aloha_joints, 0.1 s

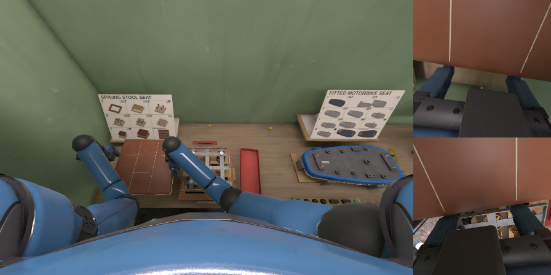R joints -48 21 81 2 -99 -41, 402 157 177, 0 6 -100, 100 -1 0, 94. L joints 41 13 94 3 -109 -131, 406 486 185, 0 -6 -100, -100 1 0, 94. Torso joints 815. Base. Head 0 58. Camera 100 2 946, 53 0 -85, 0 -100 0
[0.715, 0.220, 1.644, 0.047, -1.898, -2.279, 1.00, -0.840, 0.362, 1.413, 0.043, -1.730, -0.715, 1.00, 0.815, 0.000, 0.000, 0.000, 0.001, 1.012]

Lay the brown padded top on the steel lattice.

[0.648, 0.160, 1.734, 0.090, -1.955, -2.192, 1.00, -0.792, 0.301, 1.538, 0.076, -1.764, -0.757, 1.00, 0.815, 0.000, 0.000, 0.000, 0.002, 1.012]
